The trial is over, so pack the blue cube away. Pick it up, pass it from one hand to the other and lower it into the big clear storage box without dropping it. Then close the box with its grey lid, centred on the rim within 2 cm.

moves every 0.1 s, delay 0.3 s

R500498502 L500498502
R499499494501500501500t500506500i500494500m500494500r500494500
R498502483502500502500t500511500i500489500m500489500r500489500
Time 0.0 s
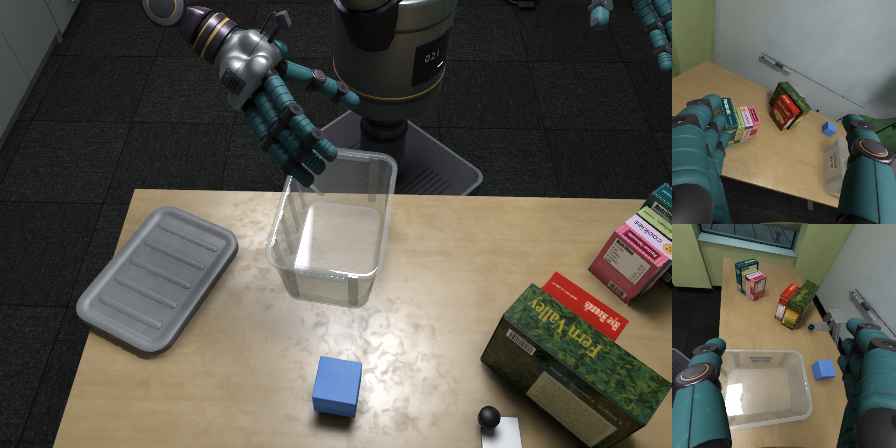C555 R499685432579551465473476407202t500381732i537616735m500616735r463616735e470558525 L652674481495532405410457491202t500620732i537383734m500383734r463383734e635555624

R496505469503499504500t500511500i500489500m500489500r500489500
R494508459504499506500t500509499i500489499m500489499r500489499
R493509451505500507500t500507499i500489499m500489499r500489499
R494509448505500507500t500506500i500489500m500489500r500489500
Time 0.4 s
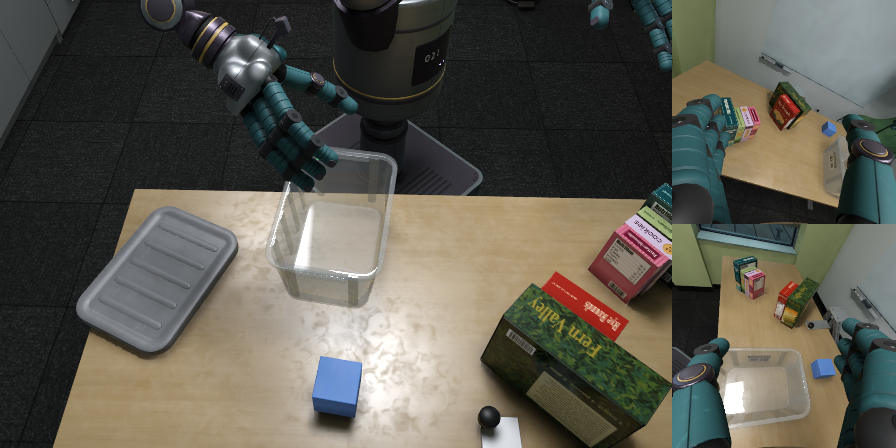C555 R498687427578553466474478406189t500389732i537607735m500607735r463607735e469559523 L652673481495532405410457490202t500620732i537383734m500383734r463383734e635555625

R494510448504500507500t500507500i500488500m500488500r500488500
R493511448504501508500t500508500i500488500m500488500r500488500
R493515449503501508500t500509500i500495500m500495500r500495500
R494520450503501508500t500509500i500496500m500496500r500496500
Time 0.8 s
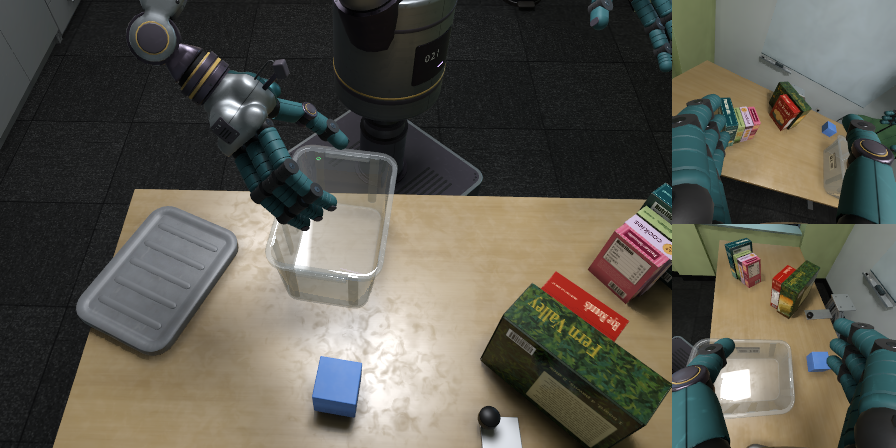C555 R495692407574562474479485403167t500398732i537593735m500593735r463593735e465566512 L651674480495532405410458490202t500620732i537383734m500383734r463383734e635555624

R494527454502502507500t500509499 L500499501
R495533458501502506500t500501500i500497500m500497500r500497500
R495538464501502505500t500509501i500493500m500493500r500493500
R496542469501502505500t500503500i500499500m500499500r500499500
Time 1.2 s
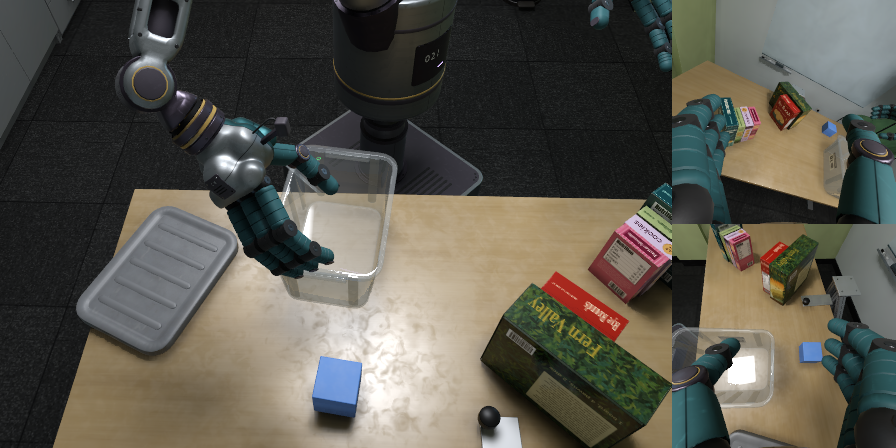C555 R492700386567572482482492402148t500408732i537584734m500584734r463584734e463578496 L652674481495532405410458490202t500620732i537383734m500383734r463383734e634555625

R496545472500502505500t500507500i500498500m500498500r500498500
R497546473500501505500t500500499i500503500m500503500r500503500
R496547473501501505500
R496546473501502504500
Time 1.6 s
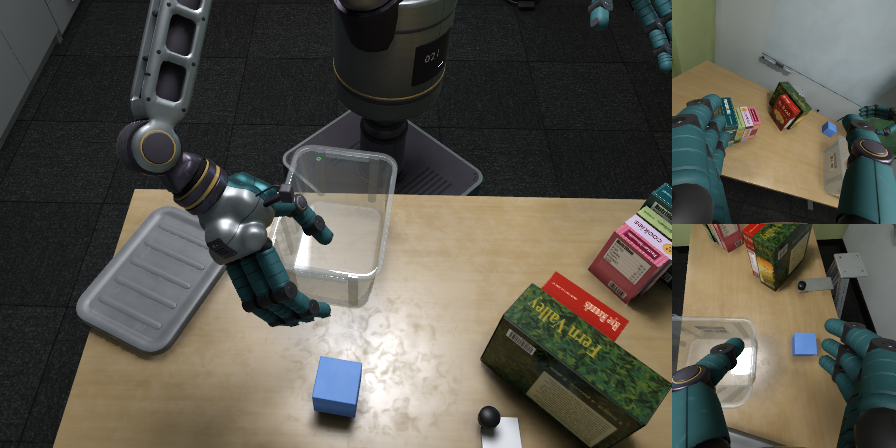C555 R490717371563577486483496402137t500415732i537580734m500580734r463580734e462595480 L651674480495532405410458490202t500620732i537383734m500383734r463383734e635555625

R497544475500502504500
R496541477500501504500 L500498502
R497535481500501504500
R498530483
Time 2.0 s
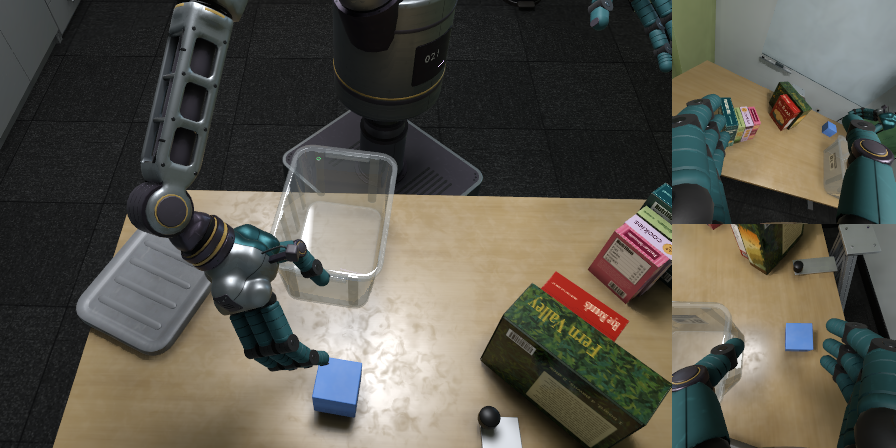C555 R488737360559580490484499401139t500415732i537582734m500582734r463582734e464614467 L651674480495532405410458490202t500620732i537383734m500383734r463383734e635555625

R498524487499501503500
R498519490
R499510494499501502500
R499503498
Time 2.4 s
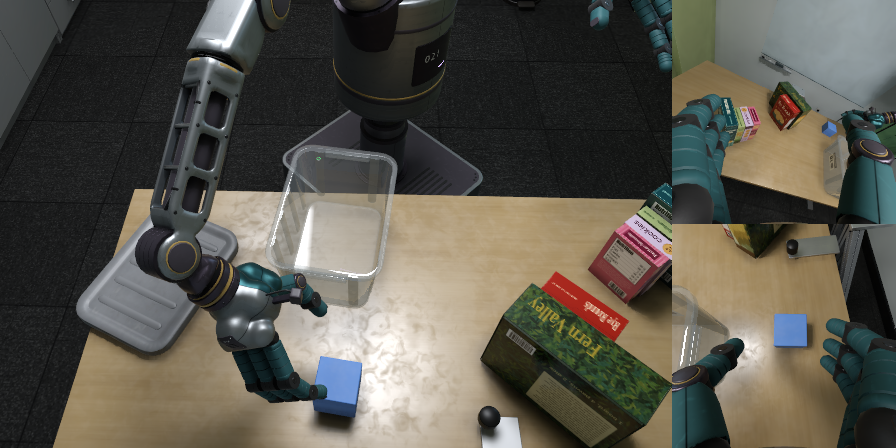C555 R487752351556583492484501401139t500414732i537582734m500582734r463582734e467634458 L651674480495532405410458490202t500620732i537383734m500383734r463383734e634555625

hold
hold
hold
hold
